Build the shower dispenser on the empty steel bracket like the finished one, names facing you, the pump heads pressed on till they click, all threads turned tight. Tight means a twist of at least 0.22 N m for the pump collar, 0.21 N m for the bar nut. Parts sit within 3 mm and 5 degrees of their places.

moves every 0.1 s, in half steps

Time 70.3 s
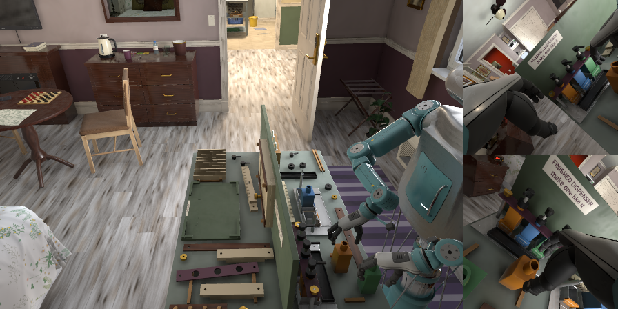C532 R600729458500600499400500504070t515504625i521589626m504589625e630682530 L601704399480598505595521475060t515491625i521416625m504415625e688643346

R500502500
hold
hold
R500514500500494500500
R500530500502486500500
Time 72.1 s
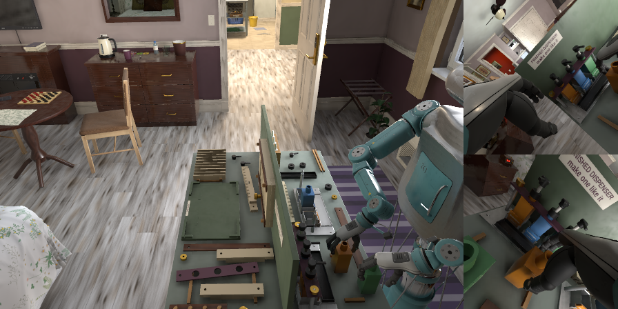C532 R600741458500600500400500496063t515507625i521585626m504584625e633686532 L601704399480598505595521475060t515491625i521416625m504415625e688643346

Rt500503500i500496500m500495500
Rt500503500i500496500m500495500
Rt500503500i500495500m500495500
Rt500504500i500495500m500495500
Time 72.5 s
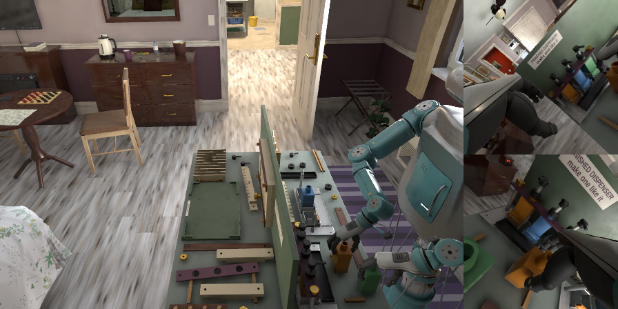C532 R600741458500600500400500496055t515510625i521581626m504579625e633686532 L601704399480598505595521475060t515491625i521416625m504415625e688643346

Ri500495500m500495500
Rt500504500i500495500m500495500
Rt500499500i500495500m501500500
Rt500501500i500499500m500499500
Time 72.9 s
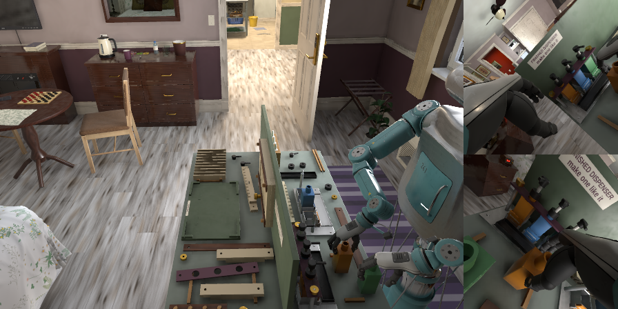C532 R600741458500600500400500496050t515511625i521575626m504576626e633686532 L601704399480598505595521475060t515491625i521416625m504415625e688643346

Rt500507499i500497499m500498499
Rt501513499i500495499m500496499
R500486500t501514499i500493499
R500462502i500492499m500494499e486482503
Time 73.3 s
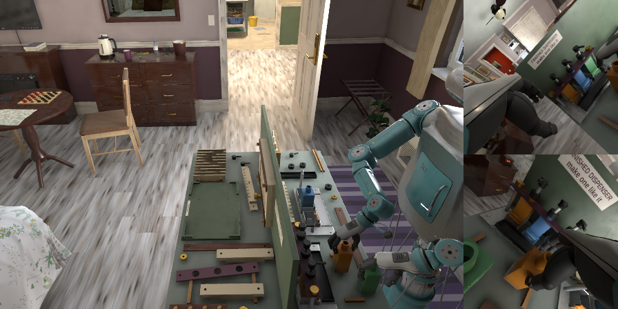C532 R600740458500600500400500496048t515513625i521576625m504575625e633686532 L601704399480598505595521475060t515491625i521416625m504415625e688643346

R512442519500500498500i500491499e482478522
R532432545498500496500e485486550
R547434570496502496500e491492571
R550438586496502496500e498492583
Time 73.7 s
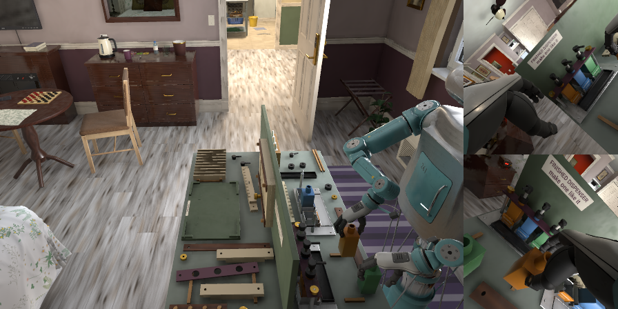C532 R607725468502600497400502496047t515512625i521575626m504575625e630683541 L601704399480598505595521475060t515491625i521416625m504415625e688643346

R531454598497502494500e505490596
R502474608497502492500e512488611
R479490614495502492500e522482623
R469498617493502493500e534476623
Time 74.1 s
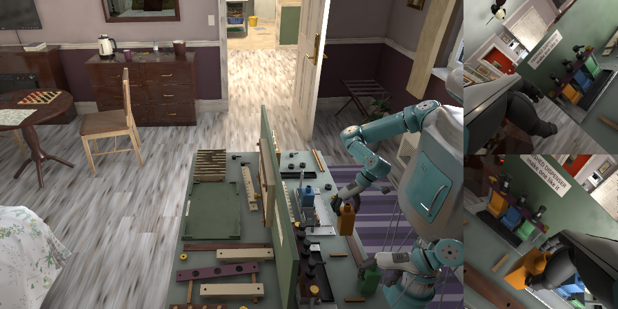C532 R607720491506600494400506497047t515512625i521575626m504574625e632680564 L601704399480598505595521475060t515491625i521416625m504415625e688643346

R458500612495502492500e539470613
R443500604495502494500e537466593
R426500591495502494500
R413500578
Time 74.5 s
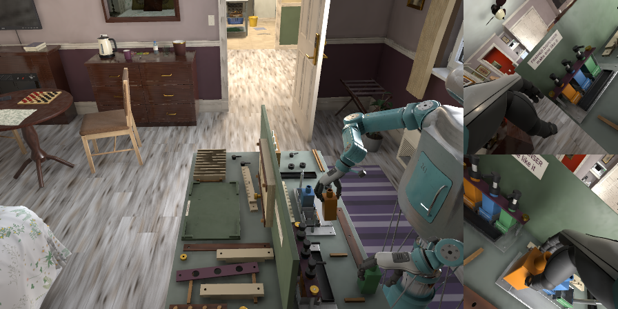C532 R594720512511599490401511498047t515512625i521575626m504574625e640673585 L601704399480598505595521475060t515491625i521416625m504415625e688643346

R414500564498502496500
R428502551
R451508535498502500500
R476514518498500500500
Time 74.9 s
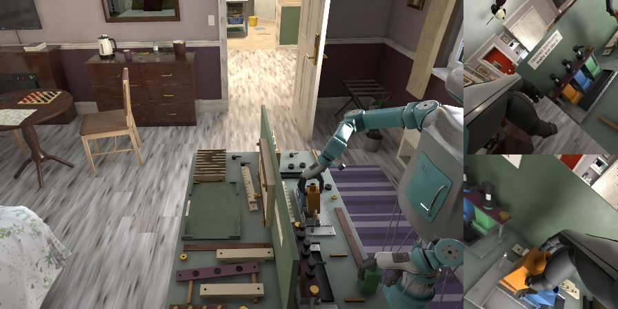C532 R581721521512599489401512499047t515512625i521575626m504574625e641670588 L601704399480598505595521475060t515491625i521416625m504415625e688643346

R493516507
R498512502
R500508500t500513499
hold
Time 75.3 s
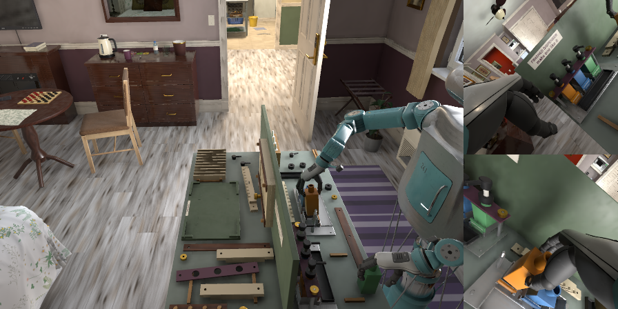C532 R580724522512599488401512498047t515512625i521575626m504574625e642671588 L601704399480598505595521475060t515491625i521416625m504415625e688643346

R502500498
hold
hold
R498508500498498500500
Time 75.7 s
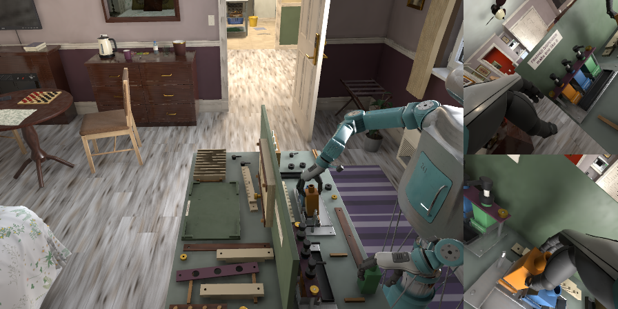C532 R580724522512599488401512498047t515512625i521575626m504574625e642671588 L601704399480598505595521475060t515491625i521416625m504415625e688643346

R494516499498494502500
R496520500
R498522500
R500514500
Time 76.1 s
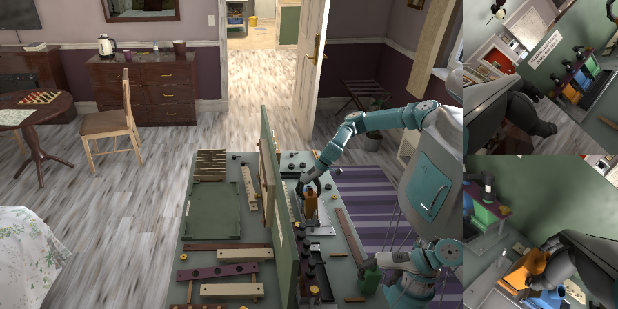C532 R580728522512599488401511496047t515512625i521575626m504574625e642673588 L601704399480598505595521475060t515491625i521416625m504415625e688643346

R498504500
R494498505
R493500507
hold
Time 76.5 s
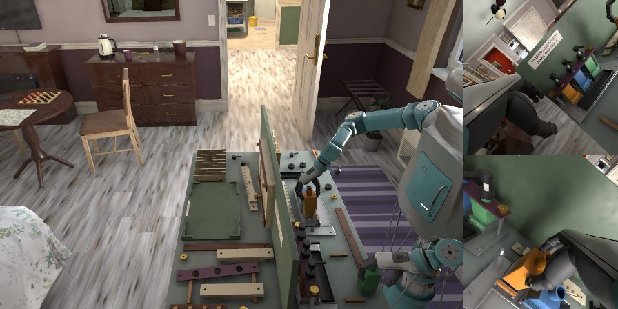C532 R579728522512599488401511496047t515512625i521574626m504574625e642673588 L601704399480598505595521475060t515491625i521416625m504415625e688643346

R500502500502500502500
R507508493507500507500
R513516487511500513500e499508492
R516526482513500515500
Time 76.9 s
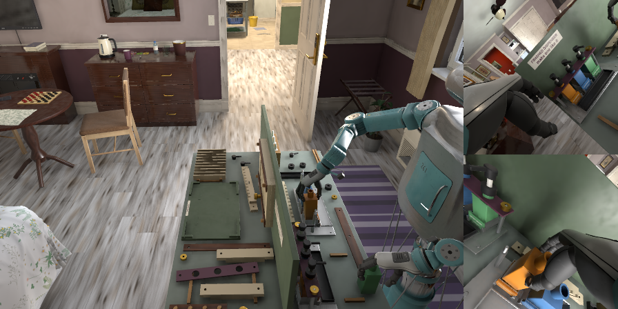C532 R580731521506600493400505496047t515512625i521574626m504574625e642674587 L601704399480598505595521475060t515491625i521416625m504415625e688643346

R516534482513500515500
R513536487509500509500
R507530493505500506500
R504522500
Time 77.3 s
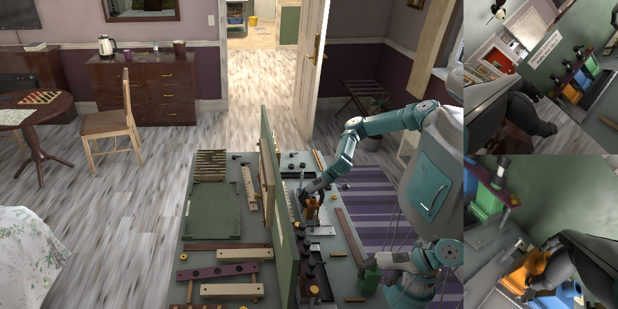C532 R582738519500600499400500496047t515512625i521574626m504574625e643679584 L601704399480598505595521475060t515491625i521416625m504415625e688643346

R500512500
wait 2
R500500500
hold
Rt500510499i499495499m501497499
Rt500503500i500498500m500499500
Rt500499500i500501500m500501500
Rt500499500i500501500
Rt500498500i500502500m500502500
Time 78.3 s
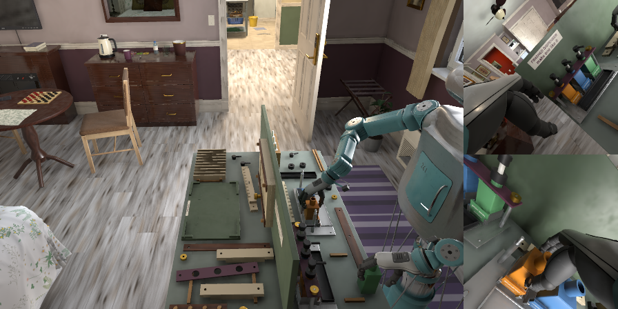C532 R582739519499600499400499496051t515510625i521576626m504576626e643679584 L601704399480598505595521475060t515491625i521416625m504415625e688643346

Rt500498500i500502500m500503500
Rt500495500i500507500m500507500
Rt500491500i500513500m500513500
Rt500494500
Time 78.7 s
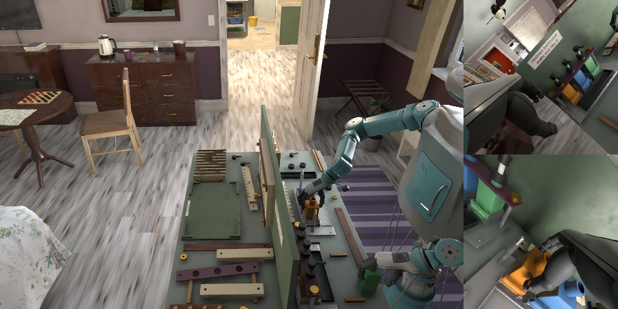C532 R582739519499600499400499496062t515506625i521583626m504583626e643679584 L601704399480598505595521475060t515491625i521416625m504415625e688643346

Rt500498500
hold
hold
R500496500
R500474500
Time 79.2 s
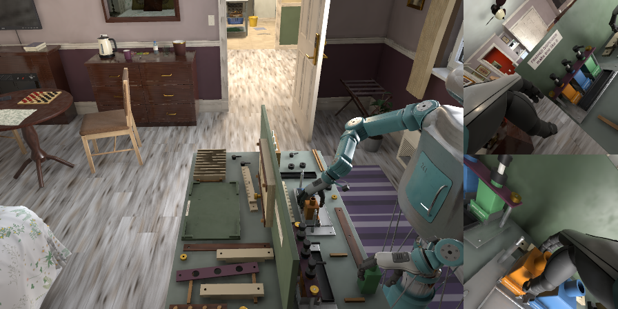C532 R582739519499600499400499496071t515504625i521590626m504590626e643679584 L601704399480598505595521475060t515491625i521416625m504415625e688643346

R502450496500498500500
R513440471500486500500
R525444443502470500500e477478490
R536466416502458500500e472486477
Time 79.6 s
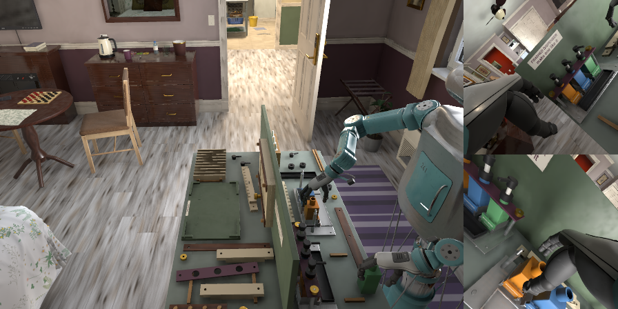C532 R584729515499600499401499489071t515504625i521590626m504590626e641675584 L601704399480598505595521475060t515491625i521416625m504415625e688643346

R543490400500450498500e473498464
R546500393500446498500e474506456
R546500393500444500500e471504450
R546500393500446500500e471502446
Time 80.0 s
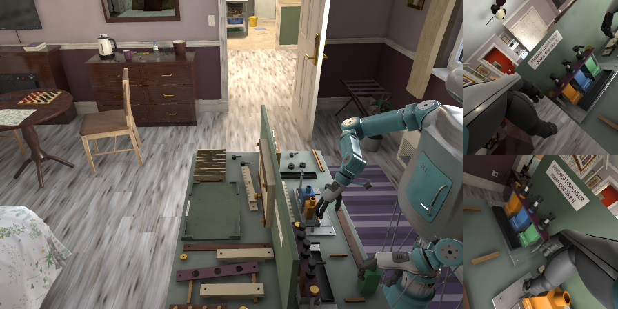C532 R595726491500600500414500449071t515504625i521590626m504590626e634675575 L601704399480598505595520475060t515491625i521416625m504415625e688643346

R546500393500446500500e470500441
R546500393498446500500e472496434
R546502393498446500500
R546500393500446500500
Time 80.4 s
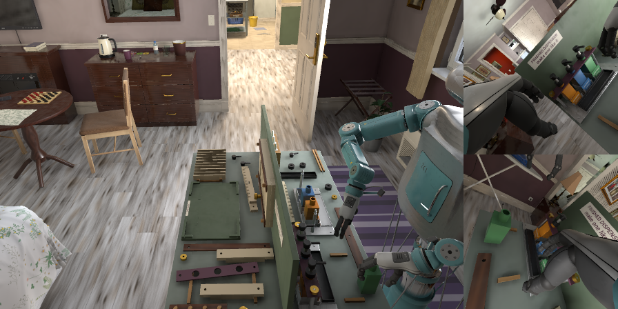C532 R604726468500600500441500420071t515504625i521590626m504590626e628675560 L601704399480598505595521475060t515491625i521416625m504415625e688643346

R546500395500446500500
R546500395500446500500
R545500397500448498500
R538500410498454500500
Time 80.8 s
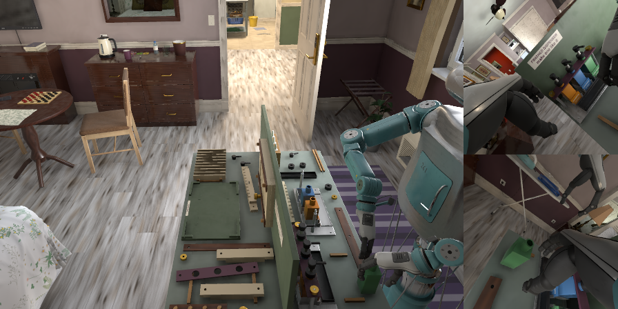C532 R613726448500600501472500404071t515504625i521590626m504590626e624673541 L601704399480598505595520475060t515491625i521416625m504415625e688643346

R530502429498462500500
R520508456500476500500
R510514479500490500500
R503514494
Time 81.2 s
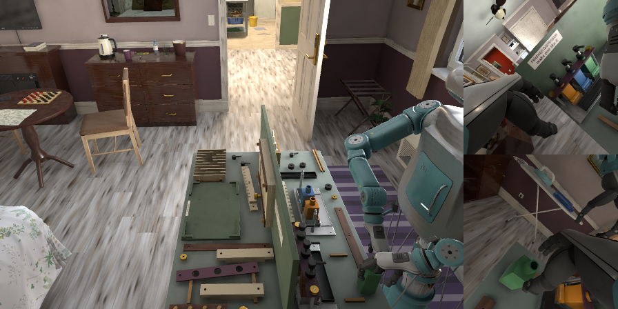C532 R619727435500600500495500400071t515504625i521590626m504590626e625672530 L601704399480598505595521475060t515491625i521416625m504415625e688643346

R500510500
hold
hold
hold
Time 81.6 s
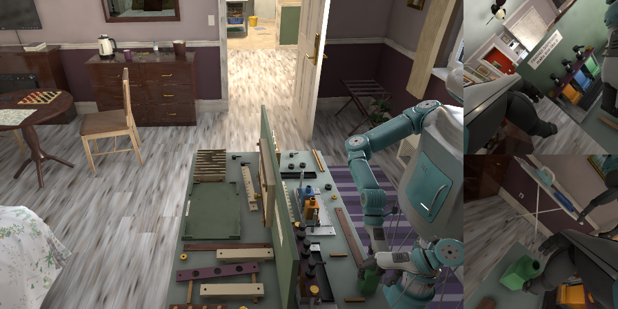C532 R619729435500600500495500400071t515504625i521590626m504590626e626673530 L601704399480598505595521475060t515491625i521416625m504415625e688643346

R498520500500498500500
R498540500
R500546500498498500500e518536496
R500540500e518534496
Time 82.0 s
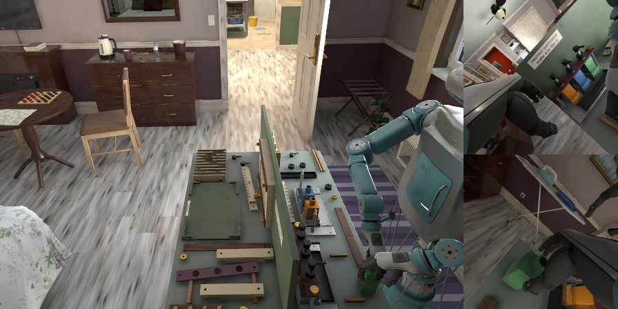C532 R619737435500600500497500400071t515504625i521590626m504590626e628677529 L601704399480598505595521475060t515491625i521416625m504415625e688643346

R498530500500498500500e512520495
R498520498
R500512498
R500506500
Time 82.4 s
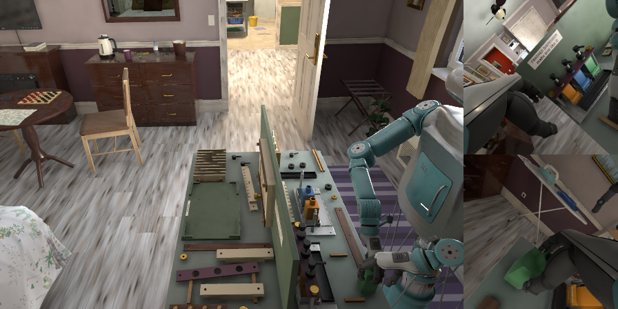C532 R619740434500600500497500400071t515504625i521590626m504590626e630680528 L601704399480598505595521475060t515491625i521416625m504415625e688643346

hold
hold
Ri500499500m500497500
Rt500503500i500497500m500495500
hold
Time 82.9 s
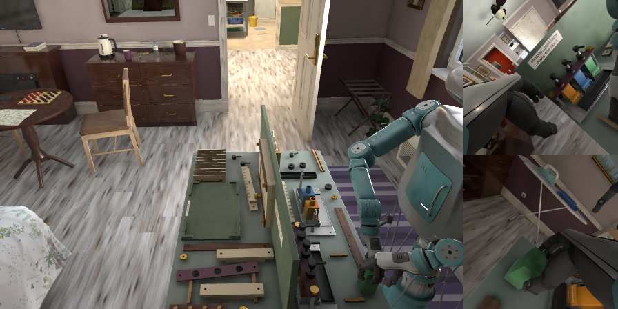C532 R619741435500600500497500400069t515504625i521589626m504587626e630680528 L601704399480598505595521475060t515491625i521416625m504415625e688643346

Ri500496500m500495500
Rt500502500i500496500m500495500
Rt500503500i500496500m500495500
Ri500496500m500495500
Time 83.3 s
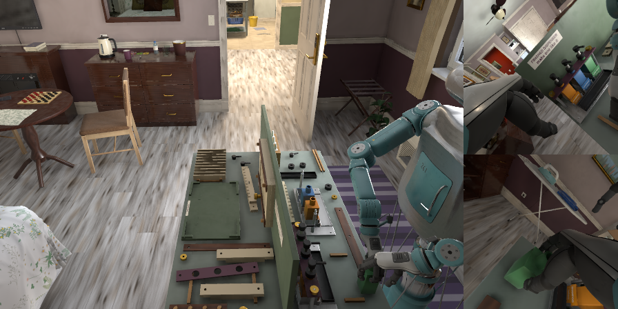C532 R619741435500600500497500400059t515508625i521584626m504581626e630680528 L601704399480598505595521475060t515491625i521416625m504415625e688643346

Rt500503500i500496500m500494500
Rt500503500i500496500m500494500
Ri500495500m500494500
Rt500503500i500495500m500494500
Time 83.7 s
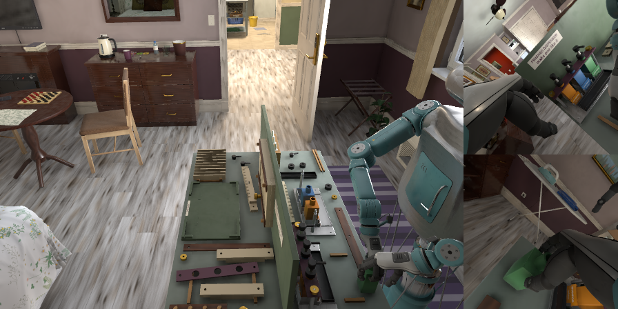C532 R619741435500600500497500400052t515510625i521578626m504575626e630680528 L601704399480598505595521475060t515491625i521416625m504415625e688643346

Rt500499500i500495500m500499500
Ri500494499m500500499
Ri500494500
Ri500494500
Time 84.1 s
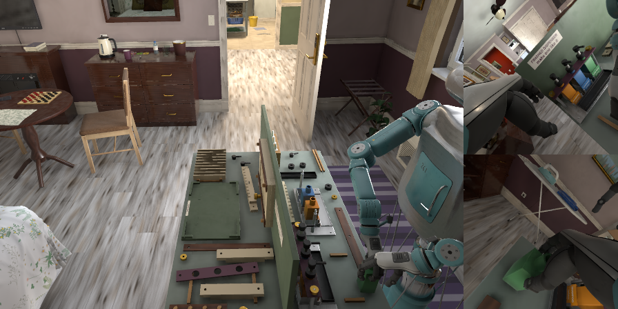C532 R619741435500600500497500400050t515508625i521573626m504574625e630680528 L601704399480598505595521475060t515491625i521416625m504415625e688643346

Rt500505500i500498500m500498500
Rt501510499i500497499m500496499
Rt501515499i500495498m500495499
R500496500t501513499i500494498
R500472502t500513499i500491498m500494499
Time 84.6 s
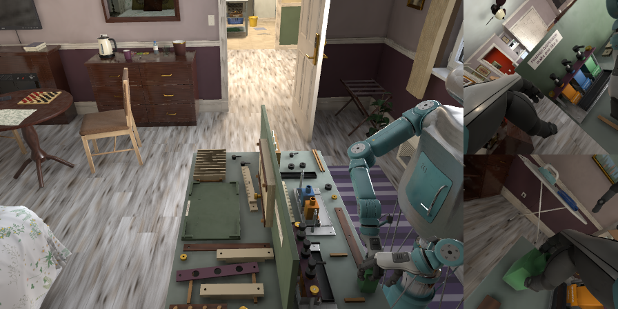C532 R619740435500600500497500400048t515510625i521573625m504573625e630680528 L601704399480598505595521475060t515491625i521416625m504415625e688643346

R497444510500504502500
R488422539500514502500
R478410568502524500500
R474406585504530500500
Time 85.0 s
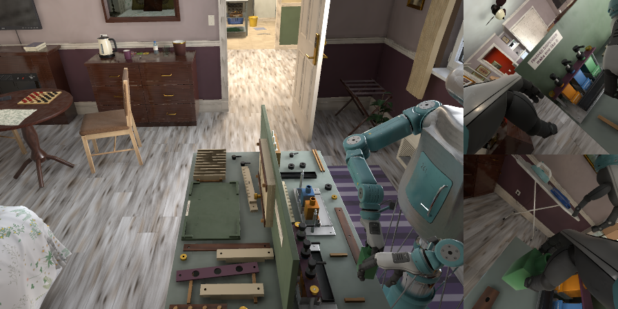C532 R616725442499600500488500401047t515510625i521572625m504573625e625674538 L601704399480598505595521475060t515491625i521416625m504415625e688643346

R472408589504532502500
R472410589504532502500
R470412591504532502500e493450577
R469420597504534500500e499450580
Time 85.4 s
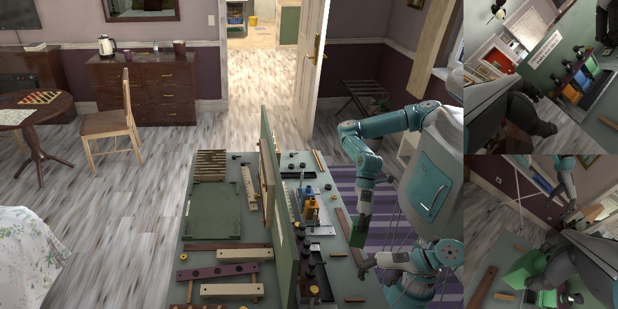C532 R610706462498600503465502406047t515510625i521572625m504573625e623665555 L601704399480598505595521475060t515491625i521416625m504415625e688643346

R466434606504538500500e510458583
R462454614506542499500e520468587
R461472620506542499500e528472586
R461486622506544499500
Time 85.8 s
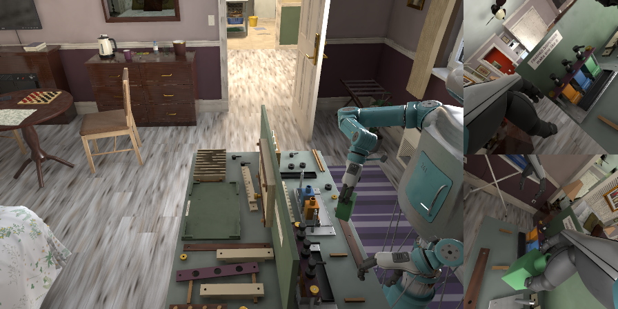C532 R604696482499600506442504418047t515510625i521572625m504573625e627658574 L601704399480598505595521475060t515491625i521416625m504415625e688643346

R461496624506544499500
R459500624506544499500
R459502624506544499500
R459500622506544499500
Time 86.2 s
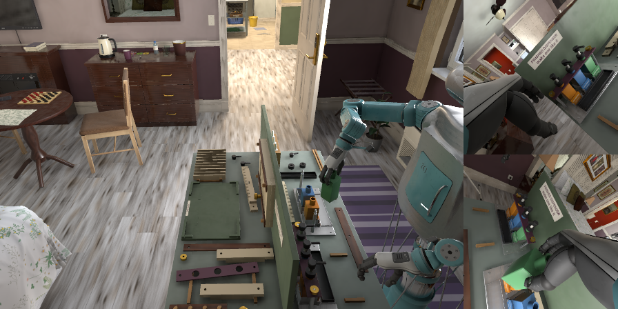C532 R594695512502600509417507445047t515510625i521572625m504573625e637656590 L601704399480598505595521475060t515491625i521416625m504415625e688643346

R459500624506544497500
R459500624506544497500e544482546
R459502624506544497500e542482540
R459508622506544497500e537486533
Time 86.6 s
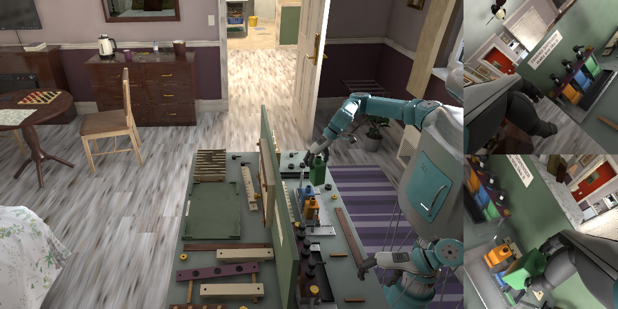C532 R586695539507599511404510475047t515510625i521572625m504573625e647652600 L601704399480598505595521475060t515491625i521416625m504415625e688643346

R462520614506542497500
R472558587504532500500
R481594554502520500500
R490606525
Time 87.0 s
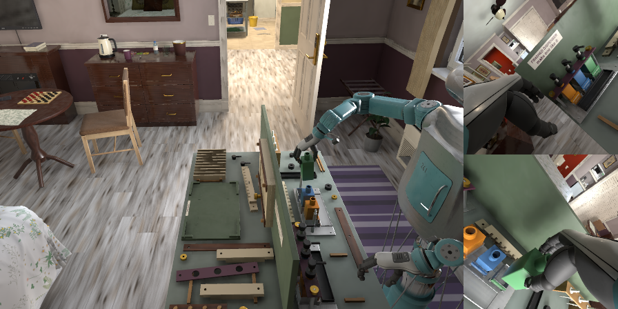C532 R580704557511599511401512497047t515510625i521572625m504573625e652655603 L601704399480598505595521475060t515491625i521416625m504415625e688643346

R499596506
R502570498
R502542496
R500520498
